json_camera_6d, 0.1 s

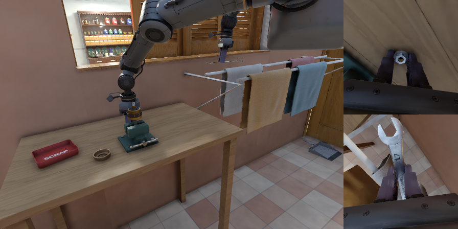R 298 -323 1106, -9 93 36, -4 -36 93, 18. L -187 51 873, 4 93 36, 33 -36 88, 27. Base. Camera 370, -4 -93 -36
{"right": {"position": [0.298, -0.323, 1.106], "rotation": [-0.995, -0.073, -0.068, -0.037, -0.362, 0.931], "gripper": 0.018}, "left": {"position": [-0.187, 0.051, 0.873], "rotation": [-0.944, -0.079, 0.321, 0.328, -0.356, 0.875], "gripper": 0.027}, "base": [0.000, 0.000, 0.000]}

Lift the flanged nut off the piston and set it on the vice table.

{"right": {"position": [0.298, -0.323, 1.106], "rotation": [-0.995, -0.073, -0.068, -0.037, -0.363, 0.931], "gripper": 0.008}, "left": {"position": [-0.188, 0.026, 0.861], "rotation": [-0.937, -0.108, 0.331, 0.348, -0.355, 0.868], "gripper": 0.027}, "base": [0.000, 0.000, 0.000]}
